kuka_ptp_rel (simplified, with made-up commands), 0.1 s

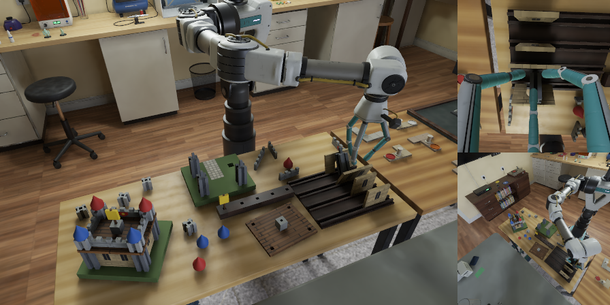R joints 100 13 -97 62 -82 88 -3, 623 30 108, -3 0 -100, -62 -79 1, 33, tips 0 -23 199, 20 11 199, -20 11 199. Torso joints 275. Base. Camera 1082 -665 720, -69 38 -61, 51 86 -4

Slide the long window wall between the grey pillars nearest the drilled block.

PTP_REL {A1 -0.23, A2 -0.31, A3 0.25, A4 -0.74, A5 -0.16, A6 0.43, A7 -8.13}
GRIP(34.0)
